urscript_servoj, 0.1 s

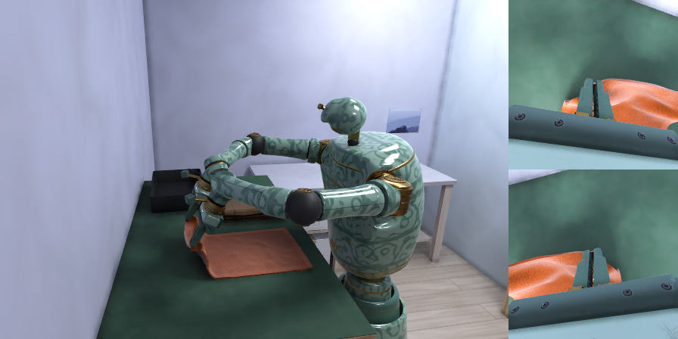R joints 111 19 -99 77 -132 83 -143, 691 -92 115, 49 0 -87, 3 -100 2, 4. L joints 109 23 -97 82 -135 85 -138, 678 102 113, 48 0 -88, 3 -100 2, 4. Torso joints 213. Base. Camera 685 1132 677, -18 -94 -30, -98 18 1
servoj([1.9290, 0.3365, -1.7273, 1.3499, -2.3066, 1.4467, -2.4919]) # right
rq_move(245) # right
servoj([1.9105, 0.3949, -1.6942, 1.4388, -2.3559, 1.4867, -2.4130]) # left
rq_move(245) # left
set_torso([0.213])
set_base([0.000, 0.000, 0.0000])

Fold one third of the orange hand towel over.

servoj([1.9622, 0.3899, -1.7427, 1.5019, -2.3530, 1.4770, -2.4021]) # right
rq_move(246) # right
servoj([1.9413, 0.4405, -1.7092, 1.5809, -2.4015, 1.5199, -2.3282]) # left
rq_move(246) # left
